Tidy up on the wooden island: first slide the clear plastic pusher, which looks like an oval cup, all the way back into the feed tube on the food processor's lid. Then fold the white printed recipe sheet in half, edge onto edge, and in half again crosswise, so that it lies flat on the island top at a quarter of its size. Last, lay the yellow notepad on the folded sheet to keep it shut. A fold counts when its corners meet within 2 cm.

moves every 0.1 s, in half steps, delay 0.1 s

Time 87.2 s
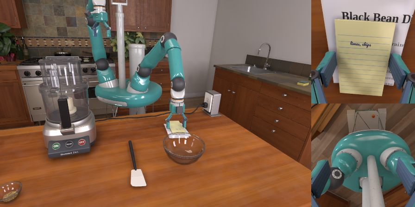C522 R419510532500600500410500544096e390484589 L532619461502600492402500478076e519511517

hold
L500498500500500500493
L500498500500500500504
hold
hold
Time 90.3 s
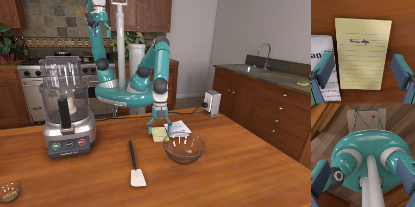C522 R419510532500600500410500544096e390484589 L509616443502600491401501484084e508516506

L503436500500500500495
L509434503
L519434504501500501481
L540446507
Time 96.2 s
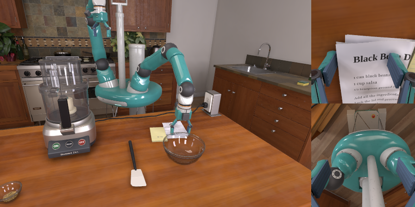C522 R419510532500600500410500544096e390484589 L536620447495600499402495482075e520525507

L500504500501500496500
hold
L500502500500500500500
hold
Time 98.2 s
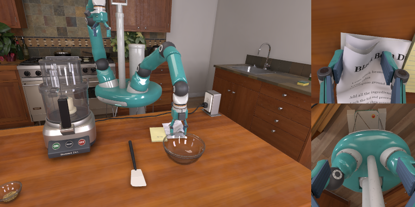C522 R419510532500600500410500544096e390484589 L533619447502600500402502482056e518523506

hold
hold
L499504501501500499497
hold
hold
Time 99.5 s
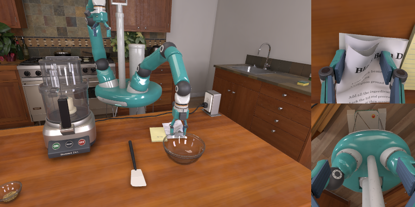C522 R419510532500600500410500544096e390484589 L533619447494600499402494482053e519524507

L501504501
hold
hold
hold
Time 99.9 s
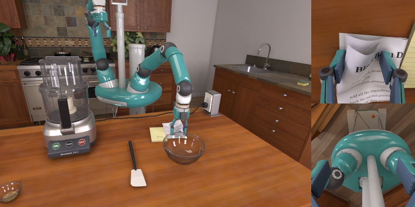C522 R419510532500600500410500544096e390484589 L533619447493600499402493482053e520524507

L500506500501500499500
L499506501501500496505
L496506502501500496500
L494506500501500499510
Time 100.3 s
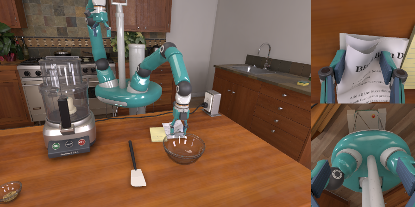C522 R419510532500600500410500544096e390484589 L533619447496600499402496482053e519523507

L494508500
L494506500500500500506
hold
L494504500500500500504
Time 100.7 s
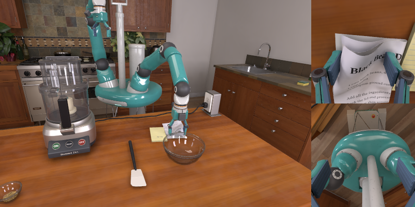C522 R419510532500600500410500544096e390484589 L532620446497600499402497482068e518524506

L494504500
L494504500
hold
hold
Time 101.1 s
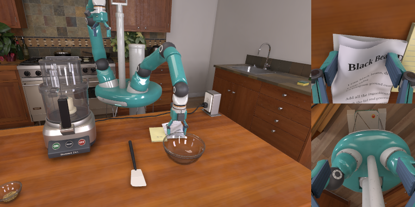C522 R419510532500600500410500544096e390484589 L531620446498600499402498482072e518524506

hold
L500502500500500500500
L501502501501500496500
L500500500501500496500
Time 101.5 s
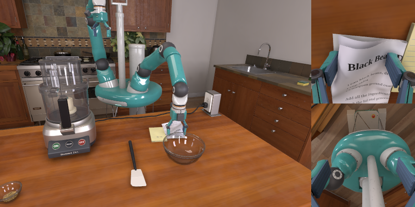C522 R419510532500600500410500544096e390484589 L531620446499600500402499482072e518523506

L500498500501500496495
L499498501
L497498500501500499490
L497498500
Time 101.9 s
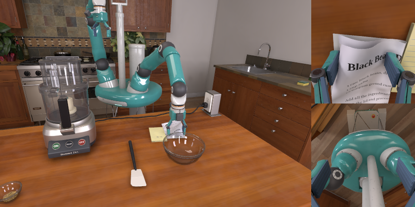C522 R419510532500600500410500544096e390484589 L530620446501600500402501482065e517523506

L497502500
hold
hold
L500504500499500504500
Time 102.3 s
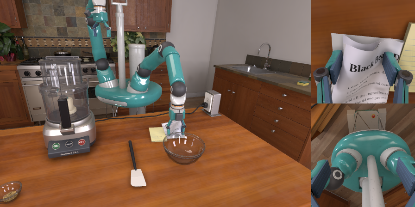C522 R419510532500600500410500544096e390484589 L530619446501600501402501482062e516523505

L501504501496500510500
L504502501496500516500
L503500500497500521500
L503498503497500527500
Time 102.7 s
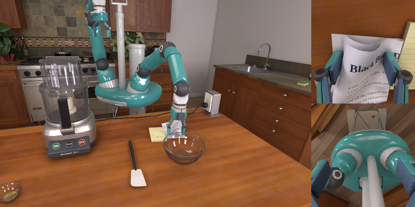C522 R419510532500600500410500544096e390484589 L530619446491600498402490482062e519524507

L503496503495500531500
L504494501494500536500
L504494501494500536497
L507494501493500534500
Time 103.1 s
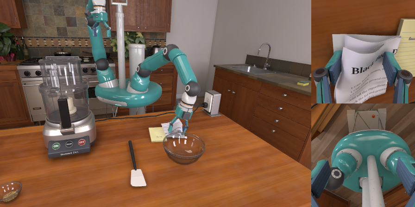C522 R419510532500600500410500544096e390484589 L531617446468595494407467483062e525528508

L509494503493500534490
L511494502494500533500
L513494504494500530493
L513496504495500526500
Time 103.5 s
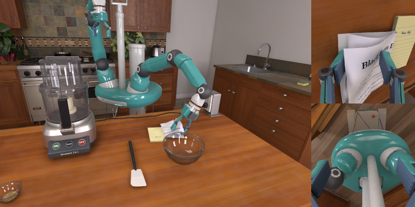C522 R419510532500600500410500544096e390484589 L533616447447584490417446485047e531536508

L513496504495500520495
L511498502496500516500
L509498503498500511500
hold
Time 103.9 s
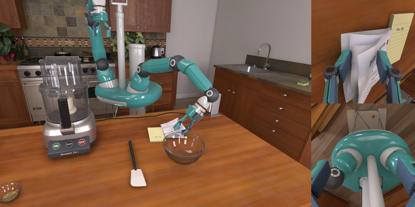C522 R419510532500600500410500544096e390484589 L536616447437577489424436486042e534542508

L503500500
hold
hold
L500502500
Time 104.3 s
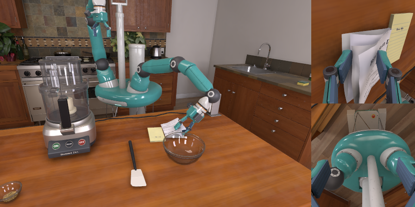C522 R419510532500600500410500544096e390484589 L536616447437577488424436486042e534543508

L500504500501500496500
L497504500502500486500
L493504499503500476500
L492504500505500472500
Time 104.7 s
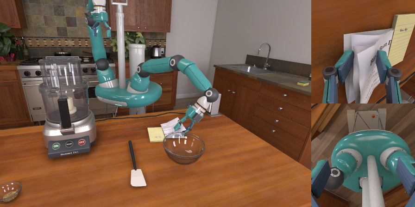C522 R419510532500600500410500544096e390484589 L535617447445583490418444485042e532538508

L492504500506500470500
L493504499507500469500
L493504499507500469500
L493504499506500467500
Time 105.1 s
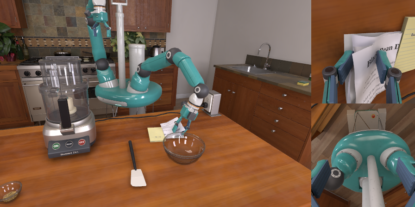C522 R419510532500600500410500544096e390484589 L534618447466594494408465483042e526529508

L493506499505500469500
L496506499505500472500
L496506499506500473500
L496506499505500474500
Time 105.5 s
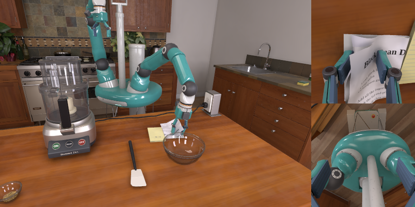C522 R419510532500600500410500544096e390484589 L533619447488599498402488482042e521524507

L497506500503500479500
L499504499502500489500
L500504500
hold
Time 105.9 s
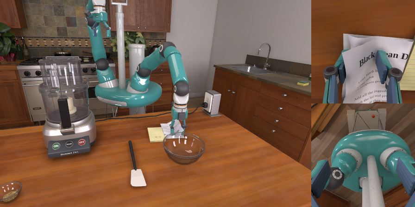C522 R419510532500600500410500544096e390484589 L532619447498600499402498482043e518523506

hold
L501504501503500494500
L501502501502500489506
L501504501502500489500
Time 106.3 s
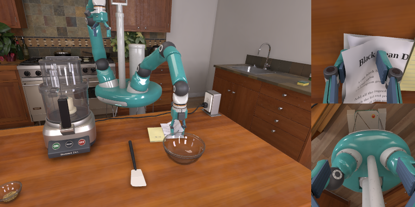C522 R419510532500600500410500544096e390484589 L532619447502600500402502482044e517523506

L504504501503500494513
L509506503
L509506503501498499509
L510506504
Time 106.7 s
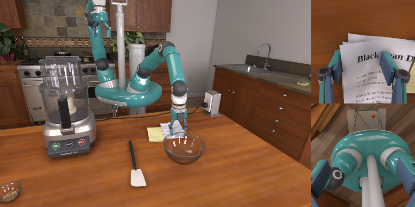C522 R419510532500600500410500544096e390484589 L533619447505600501402505482063e517523506

L509506503500500500508
L511506502
L509506503
L507504504
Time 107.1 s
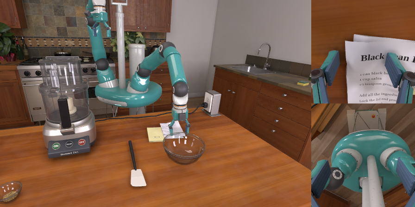C522 R419510532500600500410500544096e390484589 L535620447505600500402505482071e518523506

hold
hold
hold
L501502501503500491500
L501500501504500484496
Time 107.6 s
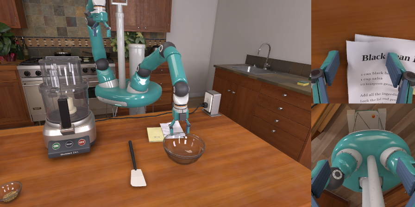C522 R419510532500600500410500544096e390484589 L535620447504600500402504482072e518523506

L499498501505500480500
L499498501505500480489
L497500500505500486500
L494502500503498491488
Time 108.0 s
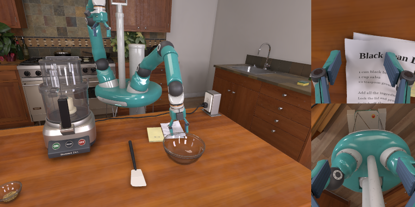C522 R419510532500600500410500544096e390484589 L534618447516599502403517483064e515522505

L494502500503498494500
L493502502501500496490
L492502500500500500500
L494502500500500506490
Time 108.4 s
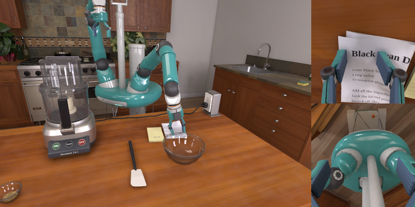C522 R419510532500600500410500544096e390484589 L532618446521598503404521483045e513522505

L497504500499500513500
L499506501498500517500
L501506501496500519500
L501506501496498519500
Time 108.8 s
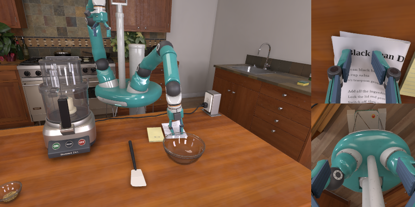C522 R419510532500600500410500544096e390484589 L531619446511599502402511483036e515522505

L503506503499498516500
L501508501499500513507
L499508501
L496510502
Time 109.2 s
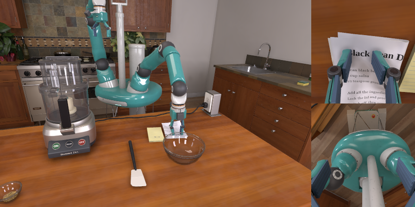C522 R419510532500600500410500544096e390484589 L531619446501600500402501482038e517523506

L497508500500500506500
L499506501500500508507
L496508502
L494508500500500503509
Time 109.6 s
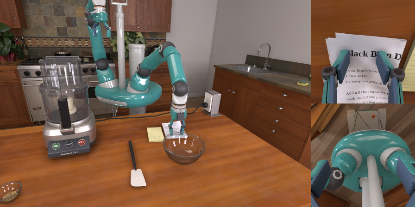C522 R419510532500600500410500544096e390484589 L531619446498600500402498482052e518523506

L490508499
L490508499500500500509
L489508500
L489508500501500501509
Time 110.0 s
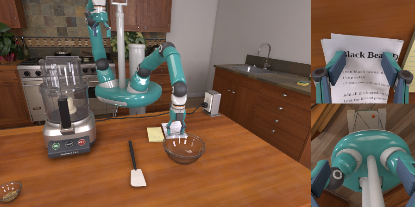C522 R419510532500600500410500544096e390484589 L529620446498600499402498482067e517523506

L489508500
L490508499500500500508
L490508499
L493506499
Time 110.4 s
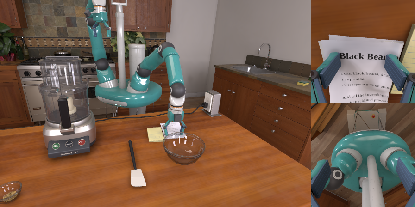C522 R419510532500600500410500544096e390484589 L527621446499600500402499482081e516524505

L494506500500500500500
L497508500501500499500
hold
hold
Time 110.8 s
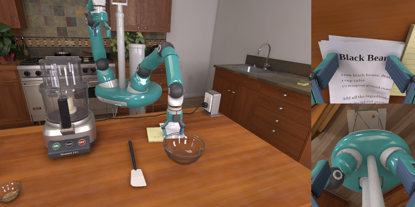C522 R419510532500600500410500544096e390484589 L526622445500600500402500482082e515524504

L499506501
hold
L499508501501500501504
L497510500
L496514502501500501510
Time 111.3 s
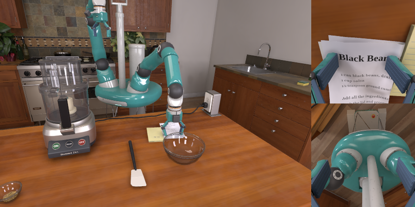C522 R419510532500600500410500544096e390484589 L526622445501600500402501482083e515524504

L494516500
L493512499
hold
L496508502500500500500
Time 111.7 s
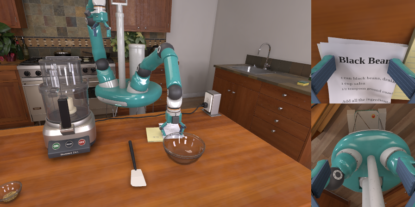C522 R419510532500600500410500544096e390484589 L525623445501600500402501482093e515525504

hold
hold
hold
L500504503501500501490
L501500501500500503490
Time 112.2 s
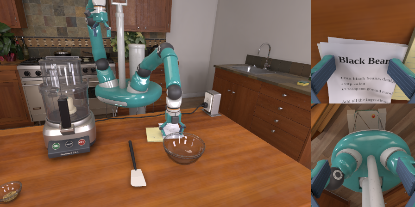C522 R419510532500600500410500544096e390484589 L525623445501600500402501482093e515524504

L503496503500500503490
L503492503
L499496501500500503490
L500498500500498503490
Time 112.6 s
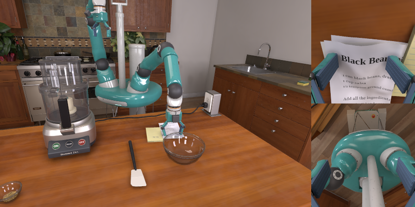C522 R419510532500600500410500544096e390484589 L526621445501600500402501483080e515523505

hold
L499504501501500501497
L500502503502500507500
L499502501499500513506
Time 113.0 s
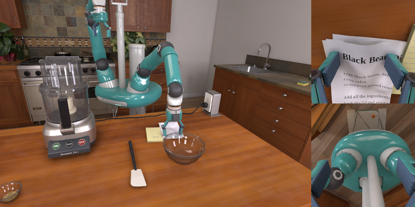C522 R419510532500600500410500544096e390484589 L526620445499600500402499482074e515523505

L499504501498500511500
L496506502499500507512
L493508499500500506500
L493506499500500503500
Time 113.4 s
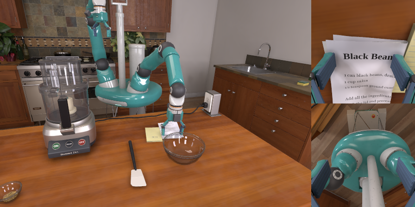C522 R419510532500600500410500544096e390484589 L525621445494600499402494482088e516524505

hold
L497504500501500499500
L497508500501500496500
L497510500501500493500
